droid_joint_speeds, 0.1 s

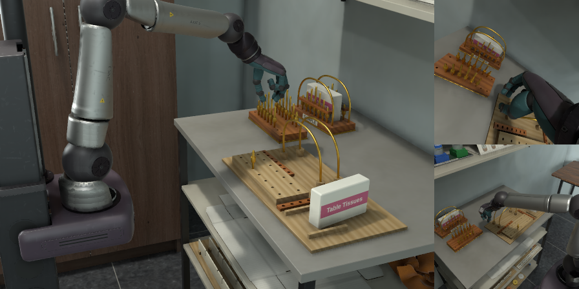R joints -26 13 -11 92 -16 39 30, 581 131 152, 4 1 -100, 100 -8 4, 20, tips 16 29 124, 24 64 125, 6 64 125, -10 40 66, -21 39 60. Torso joints 503. Base. Camera -50 -1225 668, 30 86 -41, 94 -33 0

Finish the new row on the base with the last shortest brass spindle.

[0.40, -0.43, -0.04, 0.44, 0.58, -0.05, -1.06, 0.79, 0.000, 0.000, 0.000, 0.000, 0.000, 0.000, 0.000, 0.000, 0.000, 0.000, 0.000, 0.000, 0.000, 0.000, 0.000, 0.000, 0.000, 0.000, 0.00]
